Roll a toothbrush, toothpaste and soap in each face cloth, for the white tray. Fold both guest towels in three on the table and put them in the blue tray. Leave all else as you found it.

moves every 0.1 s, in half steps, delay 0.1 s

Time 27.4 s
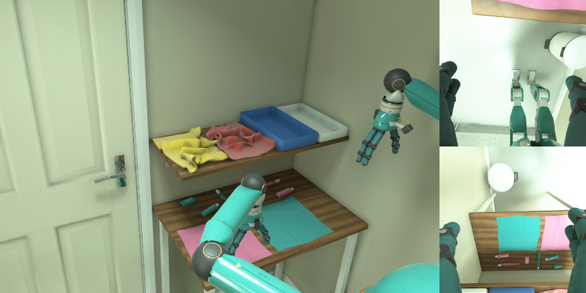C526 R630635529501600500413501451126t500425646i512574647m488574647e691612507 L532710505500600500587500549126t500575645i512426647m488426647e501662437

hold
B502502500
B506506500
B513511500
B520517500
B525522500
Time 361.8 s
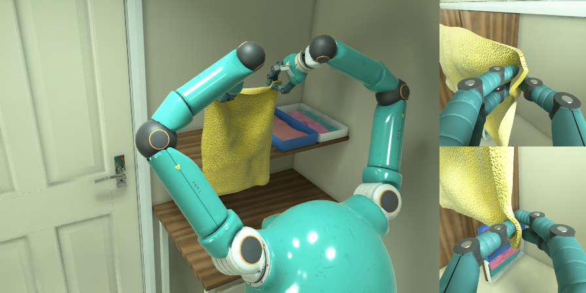C526 R549593558462566564469425558001t500496646i512511649m488518643e634590540 L505593534471566569469425558000t500511645i512500646m488500646e468592456

R514558480486500492500 L515556479486500492500
R515554479486500492500 L515554479486500492500
R515554479486500492500 L515552479486500492500
R517554480486500492500 L517554480486500492500
R517554480485500494500 L517554480485500494500
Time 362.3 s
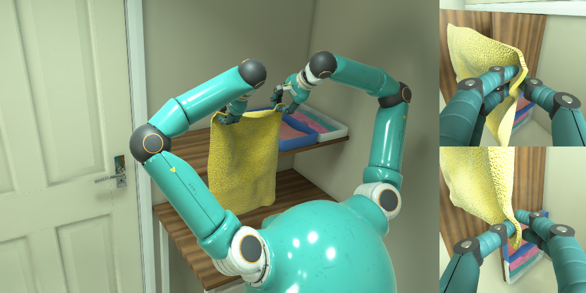C526 R553609552466576556464435567001t500496646i512510649m488517643e637593543 L509609528476576561464435567000t500511645i512500646m488500646e465595456

R515554479485500494500e511508504 L515554479485500494500
R515554479486500492500e512506503 L515554479486500492500
R516552477486500492500 L515554479486500492500
R515554479486500492500 L515554479486500492500
R514556480485500491500 L514556480486500492500
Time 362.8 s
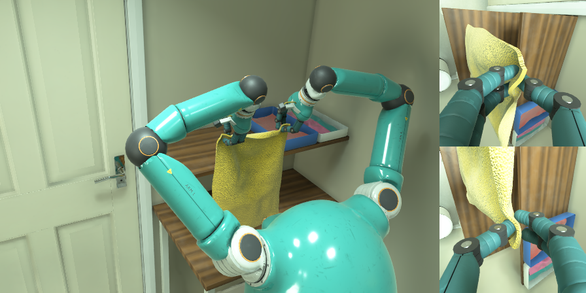C526 R557624546471584546460446574001t500496646i512510649m488517643e640596545 L513624522481584551460446574000t500511645i512500646m488500646e463598457

R513554482485500491500 L513552482485500494500
R513552482484500492500 L512552484484502492500
R513552482484500492500 L513554482485502491500e492510505
R512554484485500491500e503512511 L511554481485500491500
R510554483485500491500e500508507 L511552481485500491500
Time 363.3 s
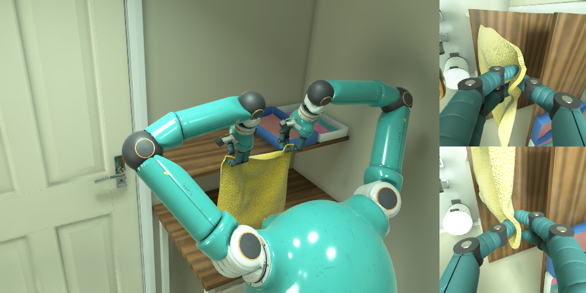C526 R561639540478592533457460581001t500496646i512510649m488517643e642599549 L517639517488591539457460581000t500511645i512500646m488500646e460601459

R511552481485500491500 L512554484485500491500
R512552484484500492500 L512554484484500492500
R509548489488500493500 L507548488487500495500
R504540493491500495500 L504540493493500496500
R503536495493500496500 L503536495495500497500
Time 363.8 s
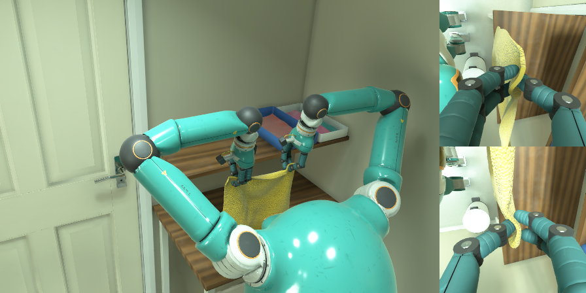C526 R564653536485597521455474585000t500495646i512509649m488516643e642603551 L520653512494596526455474585000t500511645i512500646m488500646e458605462

R503536495495500497500 L501536494493500496500
R503536495495500497500 L503536495493500496500
R502534497495500497500 L502534497495500497500
R501520498 L501520498
hold
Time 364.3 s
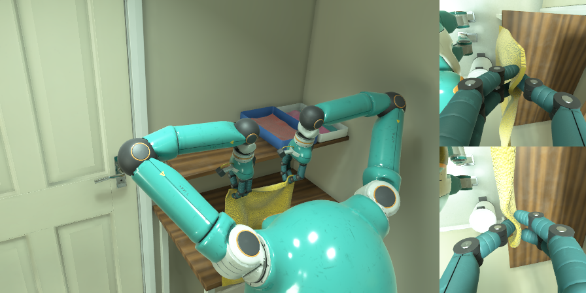C526 R565662534488598516454480586000t500495646i512509649m488516643e640605554 L521662511497598521454480586000t500511645i512500646m488500646e456608464

R501500498
L500500500
hold
hold
hold
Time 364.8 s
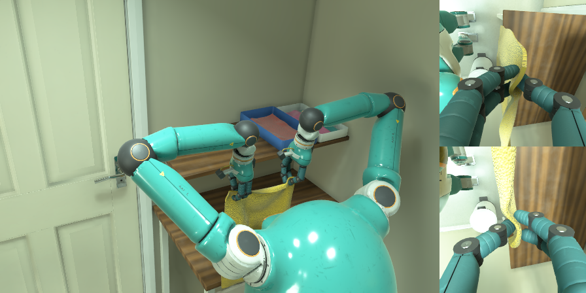C526 R565664534488598516454480587000t500495646i512509649m488516643e640606555 L521664511497598520454481587000t500511645i512500646m488500646e456609465

R500500500
hold
hold
R500500500498500499500
hold
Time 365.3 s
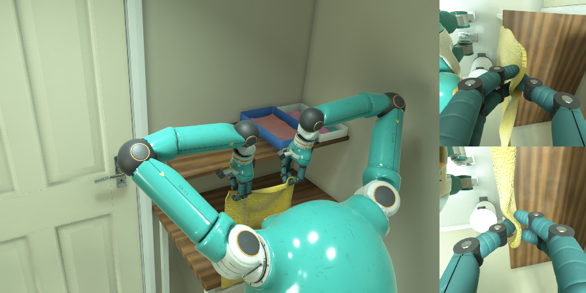C526 R565664534488598516454480587000t500495646i512509649m488516643e640606555 L521664511497598520454481587000t500511645i512500646m488500646e456609465

hold
hold
hold
hold
hold
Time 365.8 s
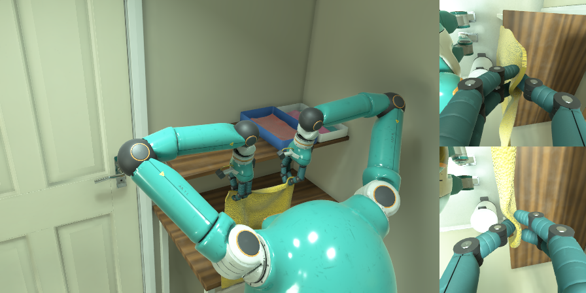C526 R565664534488598515454481587000t500495646i512509649m488516643e640606555 L521664511497598520454481587000t500511645i512500646m488500646e456609465

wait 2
R491508518502500501500 L491508515
R481514535 L481514533502500501500
R477518542502500501500 L477518542
R476520544e488508509 L476518544503500502500
R474528547505500503500 L474528547508500502500
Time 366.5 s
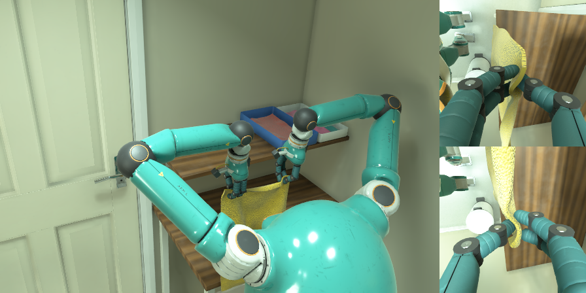C526 R561667541487598516454480586000t500495646i512509649m488516643e639608557 L517667518497598521454480586000t500511645i512500646m488500646e455611467

R470536554510500506500 L470538554510500503500e491520511
R467542559510500506500 L467542559511500504500
R469544560510500506500 L467542559511500504500
R471548557512500507500 L469548556514502504500
R471552553514500508500 L471552553515502502500
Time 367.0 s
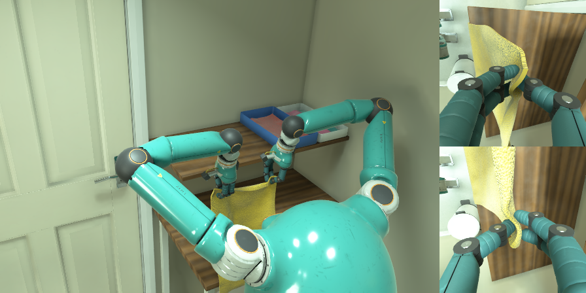C526 R553678557483596524455471584000t500495646i512509649m488516643e635613561 L509677533494595530455471584000t500511645i512500646m488500646e452617471

R473554549513500505500t500532479 L473554549515502502500
R475554550513500505500 L473554549517502503500
R475556550512500507500 L473556549516502505500
R473556549514500508500e481526517 L473554549517502503500
R474556552519500511500m500490497 L472556551521502503500e490536508
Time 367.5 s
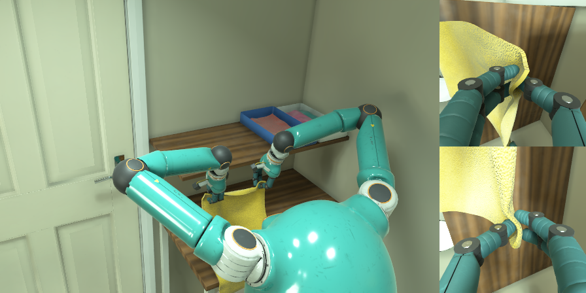C526 R546692571478591535457459580000t500496646i512510649m488517643e629621567 L502692547492590543458458580000t500511645i512500646m488500646e449628474

R471556553523500512500 L469556552527504505500
R473558554525500513500 L469558552530506504500
R473558554524500514500 L469558552530508504500
R472554555522500513500 L467554555527506505500
R470550559521500512500 L468550558525506505500e492554505
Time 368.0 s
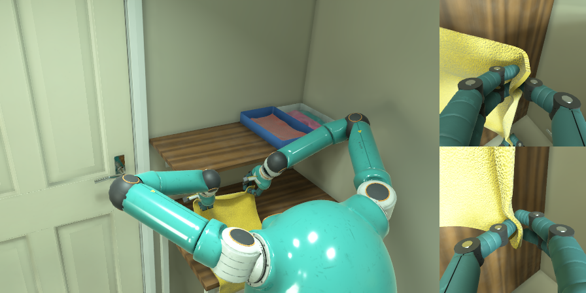C526 R538708585468579552463439570001t500496646i512510650m488517644e623631572 L493708562492577564463438570000t500510645i512500646m488500646e445641476

R467548559519500511500 L467548559523506504500e496554507
R470550559520500510500 L465548558523506504500e497558505
R473546554516500508500 L469546552520506502500e499556506
R475538550512502507500 L473538549517504503500
R477538547510500506500e479538504 L475536546514502504500
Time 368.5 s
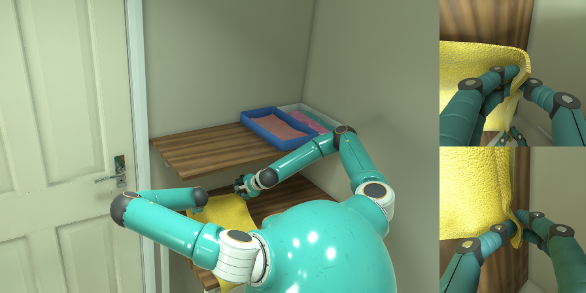C526 R529720601462567564468426559001t500496646i512510650m488518644e617645575 L485720577493563577469425558000t500510645i512500646m488500646e444655478

R480536542510500506500e480534502 L475534541512502503500
R487520525507500504500 L485522526
R495508509
hold
hold
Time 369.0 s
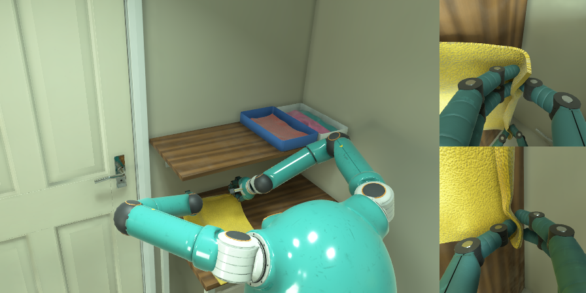C526 R526726608460562568471421554001t500497646i512511650m488518644e613651576 L481726585493558582471421554000t500510645i512500646m488500646e446664480

hold
hold
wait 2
R487500513502500501500 L486500515501498503500
R474504529503500502500 L474504529501496505500
R467508532 L469508533501494505500
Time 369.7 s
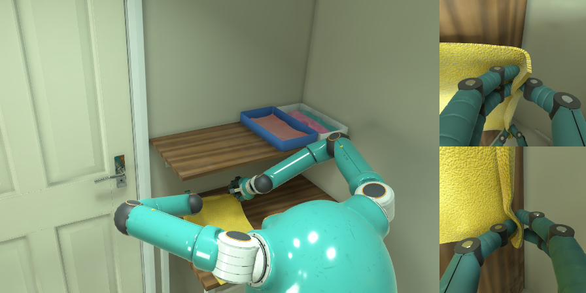C526 R525726609460561568471421554001t500497646i512511650m488518644e612652576 L481726586492557582471420553000t500510645i512500646m488500646e446664480

R473510526 L473512526500494504500
R488516504498500499500 L488516504495496501500e507496511
R504524486495500497500 L502522485491496499500e502494504
R512522477493500496500 L512520477494496499500
R513520475495500497500e502500501 L513520475494496499500
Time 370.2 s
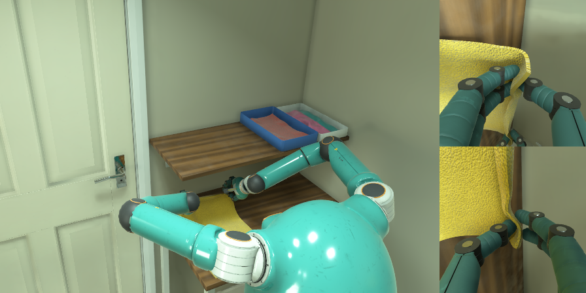C526 R520730613460562567471422555001t500497646i512511650m488518644e608656576 L476730589487560579471421554000t500510645i512500646m488500646e448665483

R513518475497500498500e502500501 L513516475495496501500
R514518473497500498500 L513518475495496501500
R515518474495500497500 L515520474493496500500
R517522475493500496500 L516522473491496499500
R518522474493500496500 L516522473490496501500e504500505
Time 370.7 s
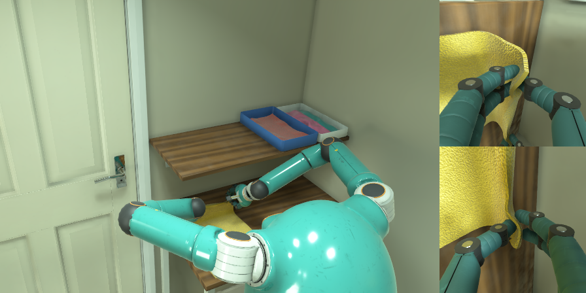C526 R524735606462566565469425558001t500497646i512511650m488518644e609657576 L479735582484564575469424558000t500510645i512500646m488500646e448667483

R516522473493500496500 L516522473490494501500e505500508
R516522473493500496500 L516520473493494500500e503504507
R517524471493502496500 L517524471493496500500
R516522470495502497500 L516522470492496502500
R514518473495500497500 L515518471490494501500
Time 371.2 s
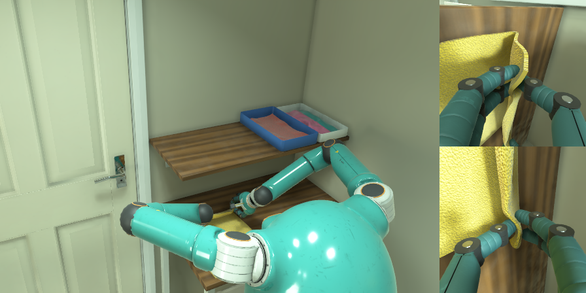C526 R528741598464571560466430563001t500496646i512511650m488518644e610659576 L484741574481570569467429562000t500510645i512500646m488500646e449669484

R510512483e501500498 L510512483
Re498496499
hold
hold
hold
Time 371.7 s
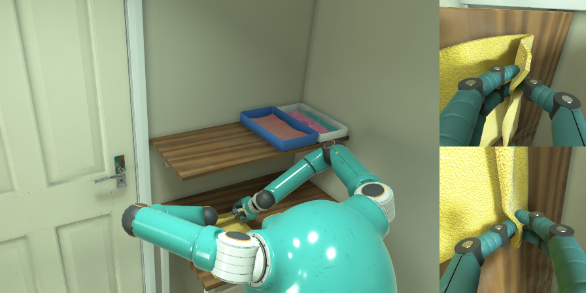C526 R530744594465573559466432564001t500496646i512511650m488518644e610660576 L486744570479572566466432564000t500510645i512500646m488500646e450670485

hold
R500500500
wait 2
R504506493498500499500 L504504493497498501500
R509512485495498497500 L510512483496496500500
R513514478493498496500 L514516476493494500500
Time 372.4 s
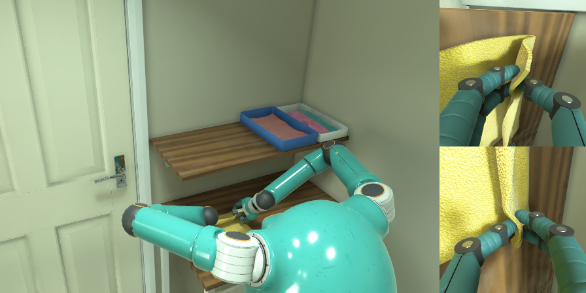C526 R531745593465574558465432565001t500496646i512511650m488518644e610660576 L487744569478573565465432565000t500510645i512500646m488500646e450670485

R513516478494498494500 L514516476491494499500
R512514479496500495500 L513512478491494499500
R511512481495500497500 L512510479493496500500e507498509
R510508483 L511508481495496501500
R511508486497500498500 L512508484495496501500
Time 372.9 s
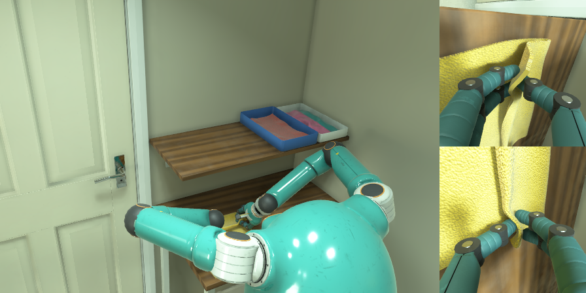C526 R534748587467578554462437568001t500496646i512511650m488517644e611661576 L490748563475577558462437568000t500510645i512500646m488500646e451671486

R507506488497500498500 L507506488495498501500
L503502495
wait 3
Rt500522485i500474487m500494498 Lt500479488i500514491m500514491
Rt500495497i500500496m500507502 Lt500503498i500489500m500489500
Rt500473500i500520498m500520503 Lt500526501i500471501m500471501
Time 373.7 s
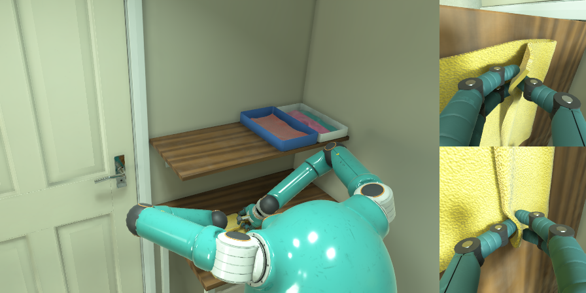C526 R535749585468579553462438569001t500496646i512511650m488517643e612661576 L491749561474579556462438569000t500510645i512500646m488500646e452672487

Rt500467500i500526498m500523503 Lt500532501i500465501m500465501
Rt500466500i500529498 Lt500528501i500472501m500472501
Rt500481499i500517499 Lt500513499i500481499m500481499
Rt500484500 Lt500504500i500486499m500487499
Rt500485500 Li500486499m500488499
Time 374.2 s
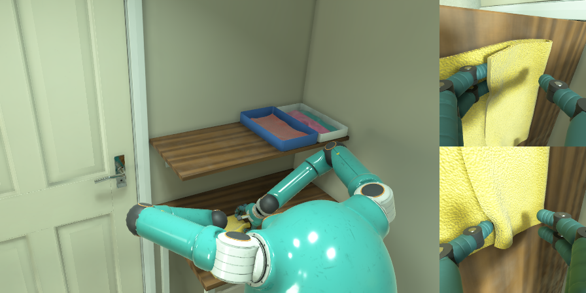C526 R535748586468578553462438568053t500467645i512537647m488539647e612661576 L491748561474578556462438569055t500541646i512469647m488468647e452671487

Rt500484500 Li500487500m500489500
Rt500483501 Li500487500m500489500
Rt500483501 Li500487501m500489501
Rt500482501 Li500486501m500489501
Rt500481501 Li500486501m500488501
Rt500480501 Li500486501
Li500485501
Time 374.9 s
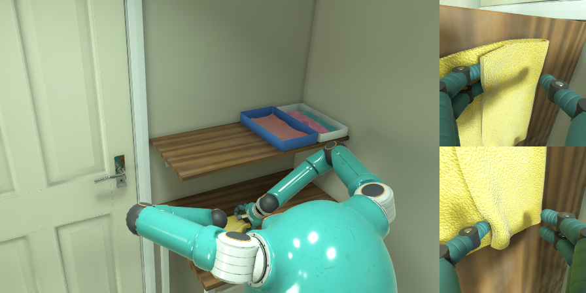C526 R535748586468578553462438568061t500463644i512541647m488541647e612661576 L491748562474578556462438568064t500542646i512462646m488461646e452671487

R506510494t500479500e497500501 L502508492m500488501
R510508487498500499500t500479500 L505508487498500499500i500485500m500488500
R514506480497500498500t500479500 L510506480497500498500i500485500
R516504473496500495500t500479500 L512502472495500497500i500485500
R519502467497502493500t500480499 L513498466494498499500
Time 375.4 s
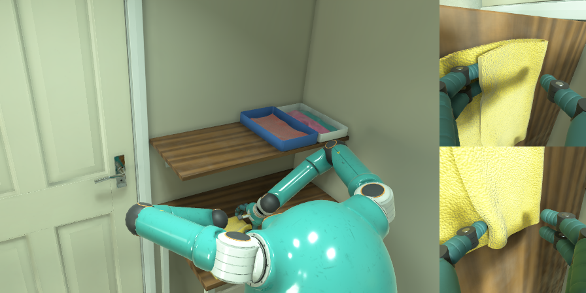C526 R536747584468579552462439569065t500459645i512541647m488541647e612659576 L492747560474579556461439569066t500543646i512459646m488459646e451671487

R520500466497502493500 L514496464493496500500
R522496467495502492500t500485499 L514492464491496499500e501486503
R520492470494502494500t500489499 L513486466491498499500i500494500m500498500
R517486475495502497500t500495499e501482498 L507482472494500499500i500498500m500502501
R509488485497502498500t500501500 L505486484i500506500m500507500
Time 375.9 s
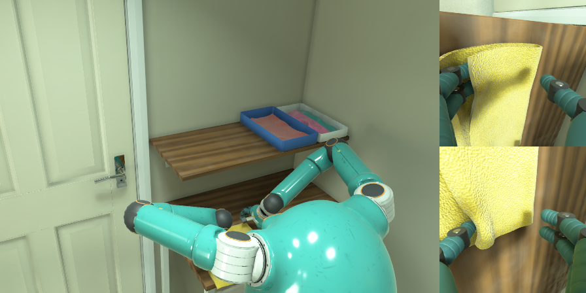C526 R541745576473583549459444572080t500444645i512541647m488541647e612657576 L496745551474583549459444572076t500542646i512448647m488450646e451668487

Rt500510501 L500494493i500510500m500508500
R501502498t500513501 Li500510500
Rt500512500
R501502498
Lm500501500
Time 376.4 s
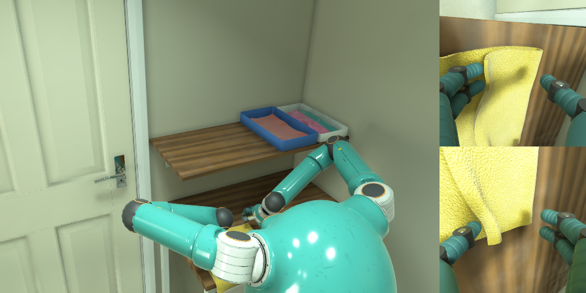C526 R542743574474584548459445573071t500453646i512541647m488541647e613655576 L496743548475584549459445573068t500542646i512457647m488458647e450667486

hold
R501504498t500501500 L503504499
hold
R501502498
hold
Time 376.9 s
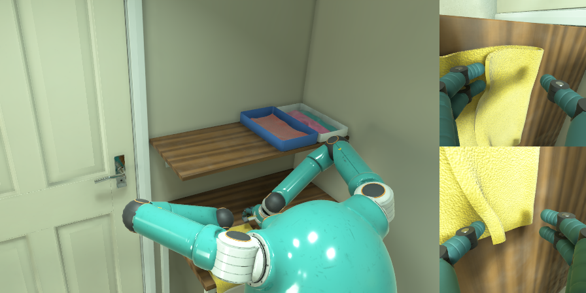C526 R542743574474584548459445573066t500457645i512541647m488541647e613655576 L496743548475584548459445573067t500543646i512459647m488458647e450667486

hold
hold
hold
R505502491 L504502493498500499500
R510500483498500499500 L508500486
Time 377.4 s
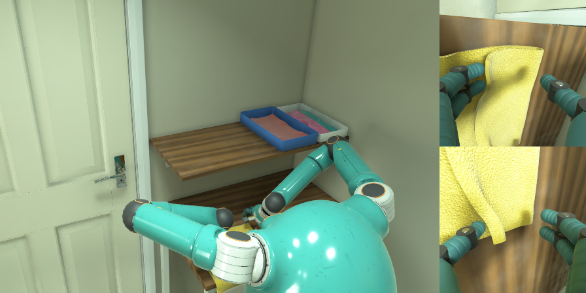C526 R542743574474584548459445573066t500458645i512541647m488541647e613655576 L496743548475584548459445573067t500543646i512459647m488458647e450667486

R512500479 L509500485498500499500
R511500481498500499500 L508500486498500499500
R511502481497500498500 L508502486496500500500
R511500481 L509500485
R512500479498500499500 L509500485498500499500
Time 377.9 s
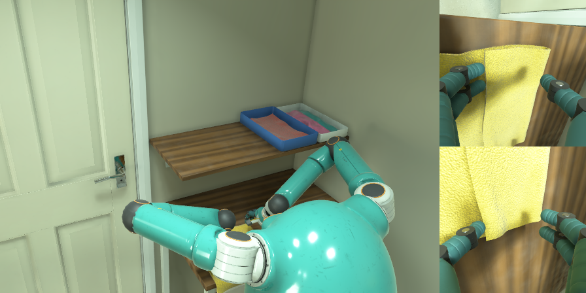C526 R545743569475585547459447574066t500458645i512541647m488541647e613656576 L498743545475585547459447574067t500543646i512459647m488458647e450667486

R511500481498500499500 L508500486
R507500488 L505502491498500499500
L502502497
R500502500
hold
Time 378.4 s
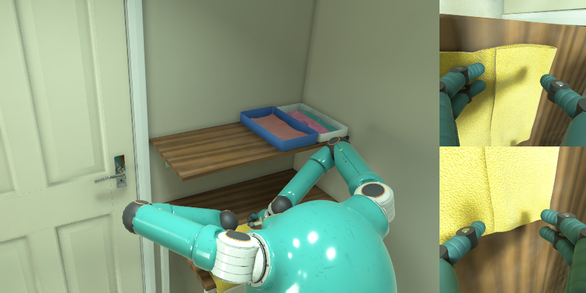C526 R547743565475585546458448575066t500458645i512541647m488541647e614656576 L500743542476586546458448575067t500543646i512459647m488458647e450668486

hold
hold
hold
R499500502 L499498502
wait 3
R488498521497500498500e497484498 L489498522497500498500
R476496540493500496500e494476499 L478496545493500496500
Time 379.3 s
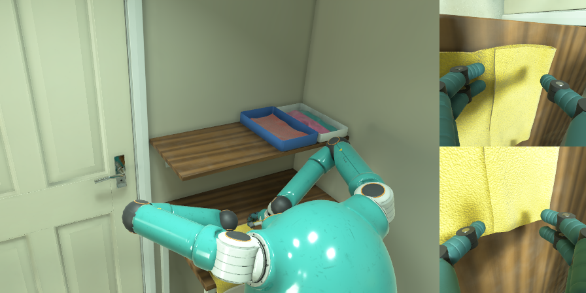C526 R547743565475585546458448575066t500458645i512541647m488541647e614656576 L500743542476586546458448575067t500543646i512459647m488458647e450667486

R469494549491500495500 L473494556491500495500
R470500547491500495500 L477500554491500495500e508484514
R470502543492500498500 L479502550493500496500
R476512537490500497500 L481510544493500496500
R477516535490500497500 L482518538491500495500
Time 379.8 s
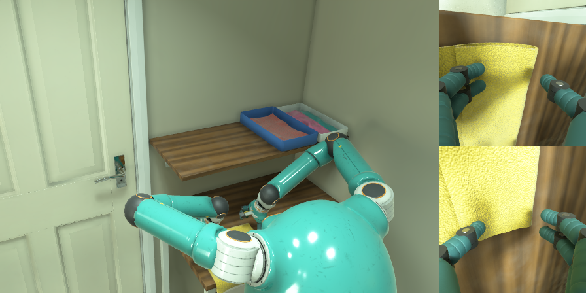C526 R540743577479589540457455578066t500458645i512541647m488541647e612652576 L494742555479590539456456578067t500543646i512459647m488459647e452663488

R478516533493500496500 L483518536493500496500
R486522524 L487520525497500498500
R494524510 L496524511
R498516503 L498516503
R497506505 L497506505
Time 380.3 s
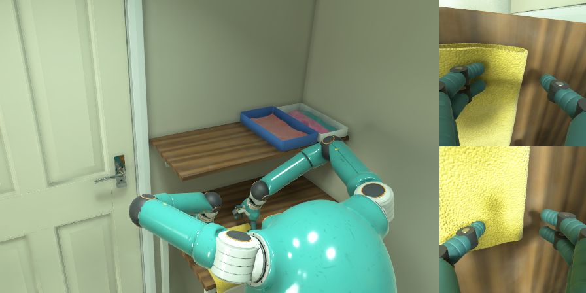C526 R535748583482592535455461580066t500458645i512541647m488541647e608655576 L491748563482592534455461580066t500543646i512459647m488459647e454667491

R494506510e494498499 L495504509
R491506515 L493504512
R490506520t500499501 L492504514
R490506520 L490504513
R490504520 L490502513
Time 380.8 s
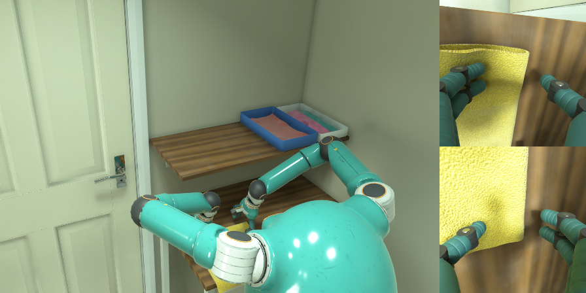C526 R534748586482592534455461581065t500458645i512541647m488541647e607655575 L490748565482592534455461580066t500543646i512459646m488459646e455667491

R490506520 L491504515
R489506522502500501500 L491504515
R489506522 L492502514
R489506522 L490502513m500500501
R490506520 L490504513i500499501
